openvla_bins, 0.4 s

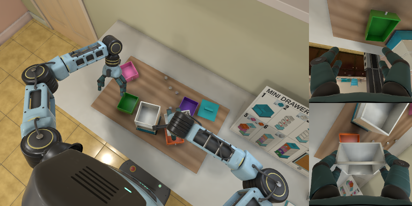R 87 86 823, 4 9 100, -17 -98 9, 90, tips 19 -52 132, 19 53 132, -19 53 132, -19 -53 132. L -205 -68 951, -13 79 60, 97 24 -10, 98, tips 19 57 131, 19 -57 131, -19 -56 131, -19 56 131. Base. Camera 1855, 0 -36 -93

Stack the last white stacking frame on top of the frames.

108 117 119 139 133 71 171 128 128 128 128 128 128 128 129 128 128 127 128 128 128 128 128 128 128 221 128 128 128 128 128 128 128 128 128 128 128 128 128 128 128
